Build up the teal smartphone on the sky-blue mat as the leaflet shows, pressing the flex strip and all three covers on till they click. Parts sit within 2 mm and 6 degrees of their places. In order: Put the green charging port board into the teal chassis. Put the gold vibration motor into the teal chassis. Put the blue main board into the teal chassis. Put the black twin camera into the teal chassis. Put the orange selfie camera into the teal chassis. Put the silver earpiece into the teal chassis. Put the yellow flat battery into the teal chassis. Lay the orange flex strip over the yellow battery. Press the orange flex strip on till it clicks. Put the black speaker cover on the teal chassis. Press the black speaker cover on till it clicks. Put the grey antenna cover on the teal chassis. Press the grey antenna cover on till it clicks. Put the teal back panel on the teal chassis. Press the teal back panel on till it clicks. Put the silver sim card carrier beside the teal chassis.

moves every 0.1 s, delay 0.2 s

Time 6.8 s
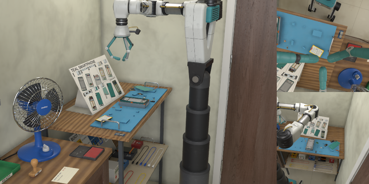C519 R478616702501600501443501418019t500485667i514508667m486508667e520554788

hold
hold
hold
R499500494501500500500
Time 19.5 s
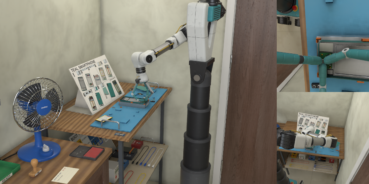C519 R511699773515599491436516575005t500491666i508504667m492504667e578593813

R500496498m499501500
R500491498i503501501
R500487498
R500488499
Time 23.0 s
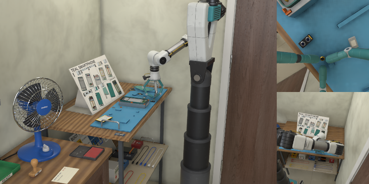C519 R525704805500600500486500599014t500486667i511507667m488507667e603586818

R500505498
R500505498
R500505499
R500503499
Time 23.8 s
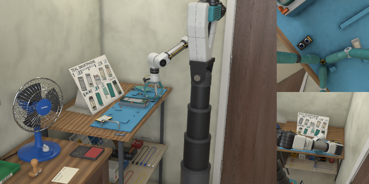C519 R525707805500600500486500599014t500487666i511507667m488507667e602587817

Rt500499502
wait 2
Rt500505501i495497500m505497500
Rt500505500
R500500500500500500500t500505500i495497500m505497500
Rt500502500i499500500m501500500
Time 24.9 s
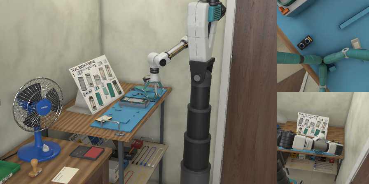C519 R524707805500600500486500599004t500492667i508504667m492504667e602587818

Rt500504498i494497497m506497497
hold
Rt500505498i493496496m507496496
Rt500505497i492496495m508496495
R501499499
R501494499
R500488498500499500500
R498477496500494500500
R496469492500487500500
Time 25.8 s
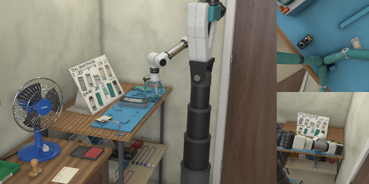C519 R525706805500600500486500599004t500492666i507504667m493504667e602587818

R491470486500474500500
R487477479500461500500
R481486472500448500500
R478493467500439500500e475503500
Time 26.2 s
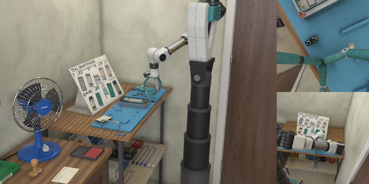C519 R523698802500600500468500595004t500492666i507504667m493504667e603584819

R476496464500434500500e470504499
R476498463500433500500e468504498
R478499466500436500500e469503498
R480499470500443500500
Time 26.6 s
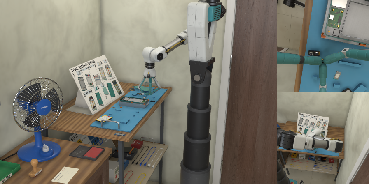C519 R516695792500600500415500552004t500492666i507504667m493504667e596584819

R485499477500456500500
R489499483500469500500
R495501490500482500500
R498502495
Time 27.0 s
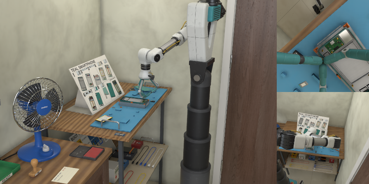C519 R509695782500600500400500493004t500492666i507504667m493504667e586586818

hold
R500501498500499500500
hold
hold
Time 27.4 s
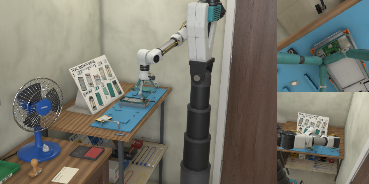C519 R508696781500600500402500482004t500492666i507504667m493504667e584586817

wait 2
R500501499
R499503499501499501500
R499505498
R500505498
R500503499500500500500
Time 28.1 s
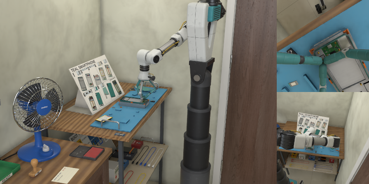C519 R508697781500600500402500482004t500492666i507504667m493504667e583587817

hold
hold
hold
Rt500503499i496498498m504497498
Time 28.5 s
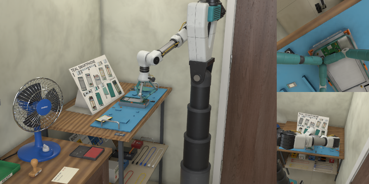C519 R508699781499600500402499481004t500492666i507504667m493504667e583587817

Rt500499500i499500500m501500500
Ri501500500m499500500
Rt500498500i502501500m498501500
Rt500498500m497502500
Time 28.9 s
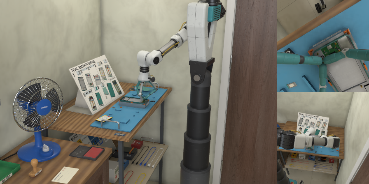C519 R508698781499600500402499481004t500492666i507504667m493504667e583587817

Ri502501500
Rm499501500
hold
R501496498
R501491498
R501488499t500499500i500501500
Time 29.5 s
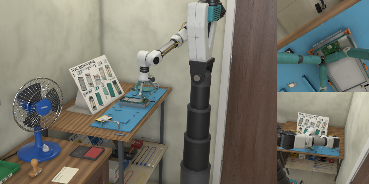C519 R508699781499600500402499481009t500490666i510505667m490506667e583587817

R500488499t500499501m499500501
R500491499t500499501i501501500
R500494498t500499501
hold
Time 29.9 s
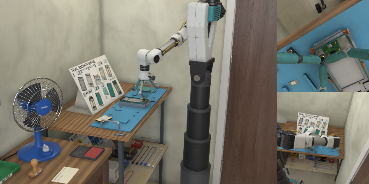C519 R508696781499600500402499481010t500489666i510506667m490506667e584586817

hold
hold
R498495494500496500500t500497500i502501500m497502500
R496492487500491500500t500496500i503502500m496503500
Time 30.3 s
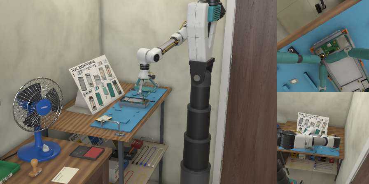C519 R508695781499600500402499481012t500488667i511506667m490506667e584586817

R491493474500482500500t500496500m497502500
R487496461501472500500e474504494
R482498446501462500500e462507489
R478498435501455500500e453509484
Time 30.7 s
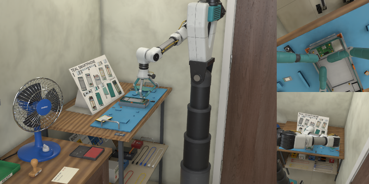C519 R506693776499600500405499469020t500484667i514508667m486508668e582586817

R477498429500451500500e447508480
R476498427500450500500
R475499426500449500500
R475499426500449500500
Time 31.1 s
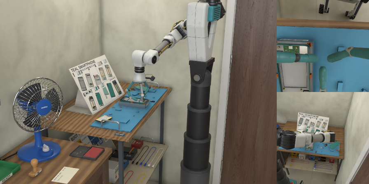C519 R498693752499600500438500421020t500483667i514508667m486508668e562589810

R476499426500449500500
R476498426500449500500
R476498426500449500500e441495454
R475499426500449500500
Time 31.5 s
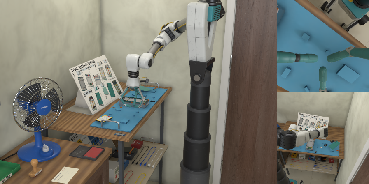C519 R491693731500600500485500401020t500483667i514508667m486508668e547591801

R475499426500449500500
R475499426500449500500
R476498426500449501500
R476499428500450501500
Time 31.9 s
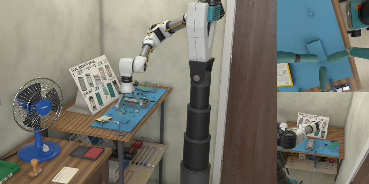C519 R483693706500600500543500410020t500483667i514508667m486508668e527590783

R479502435500454501500
R482508444500460500500
R487517458499470500500
R491524472499480500500
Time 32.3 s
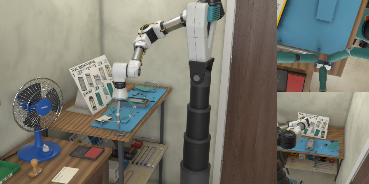C519 R475693683500600500584500446020t500483667i514508667m486508668e514588762

R496525485500489501500
R498519493500495501500
R500511497
hold
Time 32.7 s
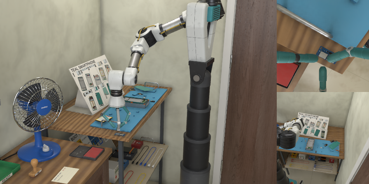C519 R472701674501600500594499467020t500483667i514508667m486508668e511590749

hold
R501500499
hold
hold
hold
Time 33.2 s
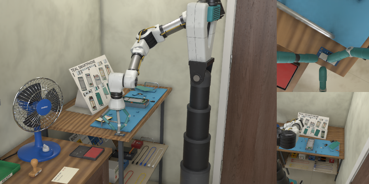C519 R472703674500600500595500468020t500483667i514508667m486508668e511592748

hold
R501499500
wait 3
R500500499
R501502499
R501504499e499499498
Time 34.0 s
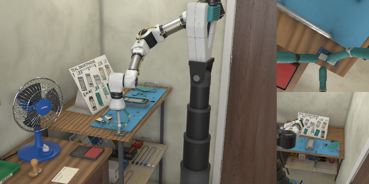C519 R472703674500600500595500468020t500483667i514508667m486508668e511592748

R501505499
R500505500
R501505500
R501505499
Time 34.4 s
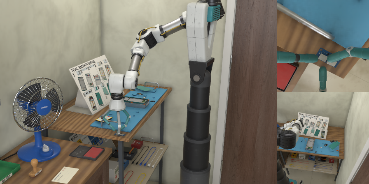C519 R472704674500600500595500468020t500483667i514508667m486508668e511592747

R501506499
R501506499
R501506499
R501505499
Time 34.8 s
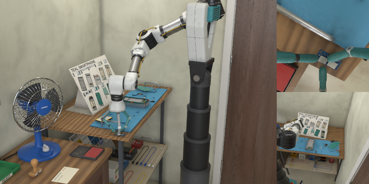C519 R472706674500600500595500468020t500483667i514508667m486508668e512593747

R500505499
R500505499
hold
hold
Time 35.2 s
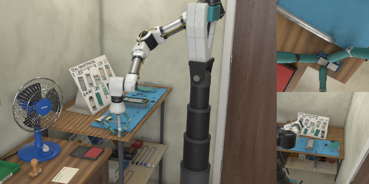C519 R473709674500600500595500468020t500483667i514508667m486508668e512594746

Rt500502500i499499501m502499500
Rt500504500i497498501m504498500
R500499499
Rt500499500i497498501m499500500
R501500499t500502499i498499499m502498498
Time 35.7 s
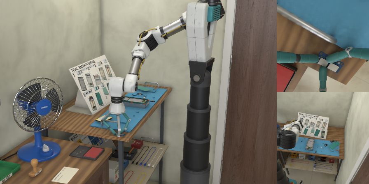C519 R472709674500600500595500468017t500485667i512507667m487508668e512594746

Rt500503498m503498498
hold
Rt500502499
Rt500504498i496497498m506498497
Rt500506496i493496496m509496495
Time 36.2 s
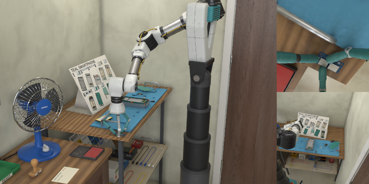C519 R472709674500600500595500468016t500485667i511507667m487507667e512594746

Rt500507496i492495496m510496495
Rt500506497i492496496
hold
hold
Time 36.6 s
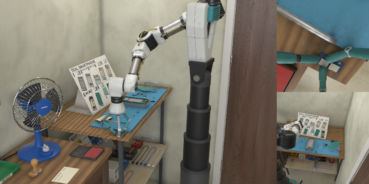C519 R472709674500600500595500468015t500486666i512506666m487507667e512594746

R501494499
R501487499
R500474500
R500465502500501500500
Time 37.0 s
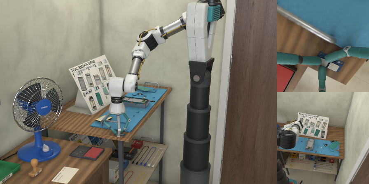C519 R473709674500600500595500468011t500491664i512504666m488505667e512594746

R501462510500505500500
R502465521501509500500
R504476537501516500500
R505486552501522500500
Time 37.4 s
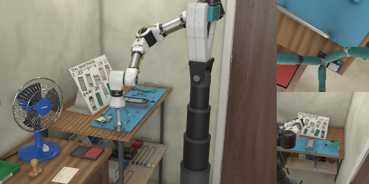C519 R472699675500600500594500466011t500491664i512504666m488505667e511589751

R506494565501527500500m508497496e521493555
R507497574501529500500e527494559
R507498578501531500500e532494559
R508499579501531501500e536495557
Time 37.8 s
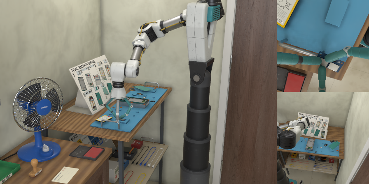C519 R473693691499600501584501446011t500491664i512504666m488505667e514586765

R508499579501532501500e539495554
R508500579501532501500m509497496e540494550
R507499579501532501500
R507499579501531501500
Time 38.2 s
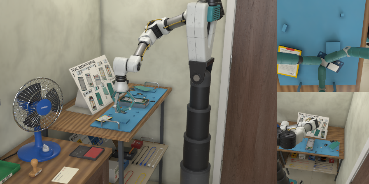C519 R475693717499600502560502420011t500490664i512504666m487505667e525584785

R507499579501531501500
R508499580501531501500
R508500580501532501500
R508499579501532501500e539492527
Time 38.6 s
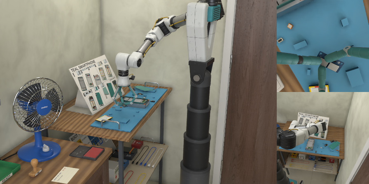C519 R477693744498600503527503404011t500490664i512504666m488505667e539582800

R507499575501530502500e535491523
R506498569501528502500t500502499
R505501555501523501500
R504504541501518501500
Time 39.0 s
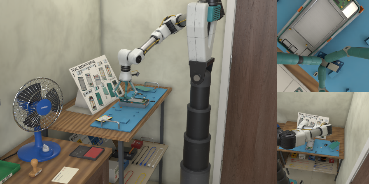C519 R479693771498600504491503400011t500490664i512504666m488505667e552580809

R503508524501511501500
R502509513m509498495
R501507504
hold
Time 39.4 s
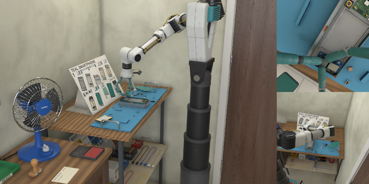C519 R480694787498600505469504405011t500491664i512504666m488505667e558579813

R500501498500500500500
hold
hold
Ri492498497
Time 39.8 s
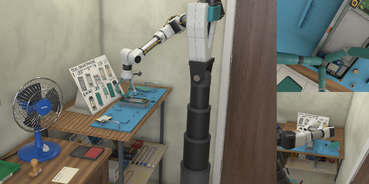C519 R480697789498600505467504406011t500491664i512504666m488505667e559580812

hold
hold
R500498498
Ri492498496
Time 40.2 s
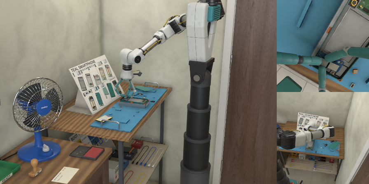C519 R480697789498600505467504406011t500491664i512504667m488505667e558581812

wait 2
R500499499500501500500
R501501499499503498500
R501503499498505496500
R501504499498505496500
R501505499
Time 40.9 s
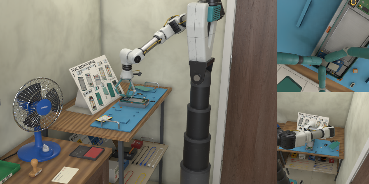C519 R480697789498600504466504406011t500491664i512504667m488505667e558581812

hold
hold
R500499499
hold
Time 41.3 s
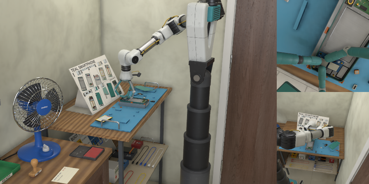C519 R481699788502600503462503408011t500491664i512504667m488505667e556582811

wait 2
Rt500501499i496499498m505499498
Rt500501500i499500500m501500500
Rt500499500i501500500m499500500
Rt500498500i502501500m498501500
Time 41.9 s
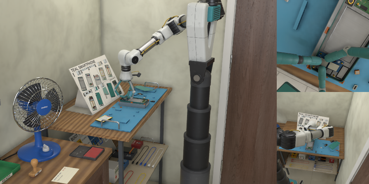C519 R481699788502600503462503408011t500491664i512504667m488505667e556582811

Rt500497500m498501500
Rt500496501i502503500m499502500
Rt500496502
Rt500497502i500503500
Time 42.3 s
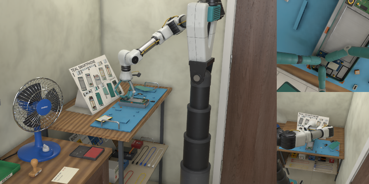C519 R481699788502600503462503408015t500489664i514504667m486506667e556582811

R501496499t500498502m500501500
R501491499
R500488499
R500488499
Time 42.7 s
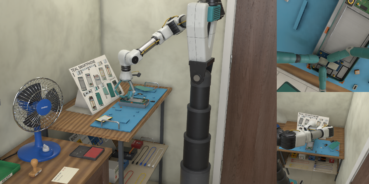C519 R481699788502600503462503408019t500485666i514508667m486508667e556582811

R500491498
hold
hold
R501498499
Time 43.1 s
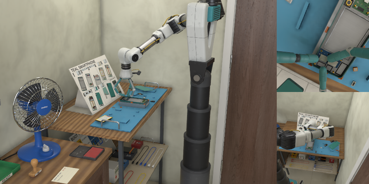C519 R481695788502600503462503408020t500484667i514508667m486508667e557580812

hold
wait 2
R504499499500495500500
R510499500500487499500
R521499501499474499500e514490509
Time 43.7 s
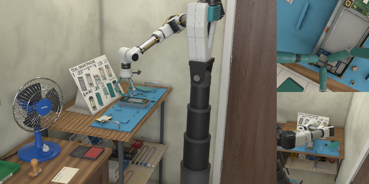C519 R481695788502600503462503408020t500484667i514508667m486508667e557580812

R531498502499461499500
R542498503498447500500
R551499504498438500500
R556499504498432500500e542482517
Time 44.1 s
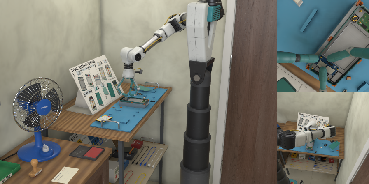C519 R486695789502600502486503401020t500484667i514508667m486508667e561577814

R557499504498430500500e541481515
R555499504499431500500e540481513
R551500504499436500500
R542505502499447500500
